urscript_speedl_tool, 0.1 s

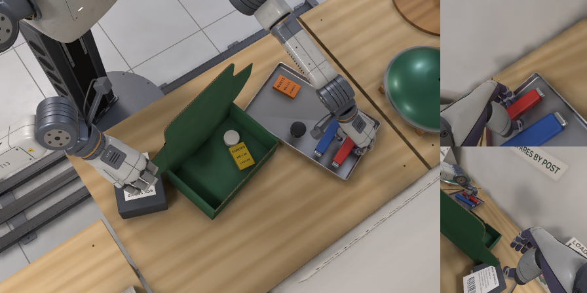R -126 955 308, 9 98 15, 86 0 -51, 44, tips 15 18 124, 21 77 125, 4 76 125, -12 77 122, -28 79 109. L 415 1216 464, 6 99 9, -81 0 58, 36, tips 15 -20 124, 21 -71 125, 4 -71 125, -13 -71 122, -28 -73 109. Base. Camera 1238, 5 94 35, 100 -5 0

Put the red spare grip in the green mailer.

speedl(in_tool([0.000, 0.000, 0.000, 0.00, 0.00, 0.00]), a=5) # right
rq_move(138) # right
set_thumb([0.000, 0.000, 0.000]) # right
set_index([0.000, 0.000, 0.000]) # right
set_middle([0.000, 0.000, 0.000]) # right
set_ring([0.000, 0.000, 0.000]) # right
set_little([0.000, 0.000, 0.000]) # right
speedl(in_tool([0.000, 0.000, 0.000, 0.00, 0.00, 0.00]), a=5) # left
rq_move(181) # left
set_thumb([0.000, -0.012, 0.000]) # left
set_index([0.000, 0.016, 0.000]) # left
set_middle([0.000, 0.019, 0.000]) # left
set_ring([0.000, 0.016, 0.000]) # left
set_little([0.000, 0.016, 0.000]) # left
set_base([0.000, 0.000, 0.00])
